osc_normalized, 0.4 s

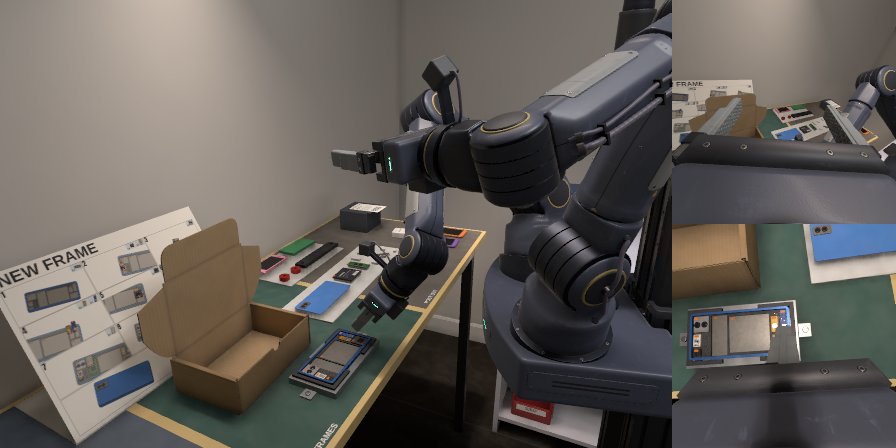R 427 119 55, 58 -15 -80, -25 -97 0, 0. L 349 316 448, 69 -72 -7, -71 -70 10, 110. Camera 243 918 549, 26 -91 -32, -97 -26 -4

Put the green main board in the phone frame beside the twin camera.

[0.101, -0.451, 0.161, 0.003, 0.013, 0.014, 0.36, 0.000, -0.004, 0.001, 0.000, 0.000, 0.000, -1.00]
